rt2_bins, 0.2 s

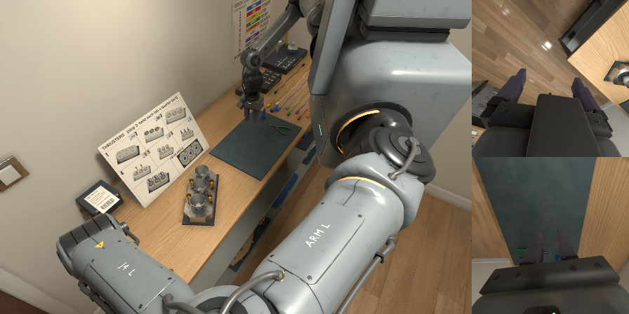R 246 -446 139, 0 0 -100, 93 -36 0, 30. L 481 374 269, 0 0 -100, 0 -100 0, 94. Base. Camera 249 529 951, 5 -67 -74, -100 -7 0

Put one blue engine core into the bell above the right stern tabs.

0 110 86 128 128 128 119 173 128 128 128 128 128 128 0 128 128 128
